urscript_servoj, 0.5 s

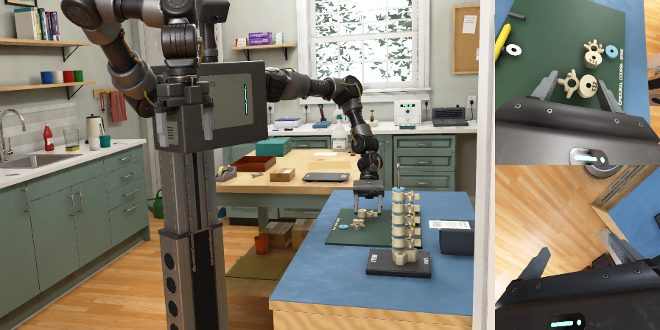R joints -32 138 34 104 -70 36 138, 481 -412 430, 0 0 -100, 0 100 0, 110. L joints 57 85 -119 100 2 23 -136, 334 462 44, 37 -60 -71, -85 -52 0, 71. Torso joints 915. Base. Camera 1450 -1097 577, -74 65 -18, 67 74 -5
servoj([-0.5589, 2.4166, 0.5973, 1.8192, -1.2253, 0.6248, 2.4147]) # right
rq_move(0) # right
servoj([0.9897, 1.4771, -2.0790, 1.7423, 0.0262, 0.3938, -2.3820]) # left
rq_move(90) # left
set_torso([0.915])
set_base([0.000, 0.000, 0.0000])

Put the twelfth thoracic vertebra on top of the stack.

servoj([1.2045, 1.4848, -1.8648, 1.9638, -0.3322, 0.2160, -2.2130]) # left
rq_move(112) # left
set_base([0.000, 0.000, 0.0004])
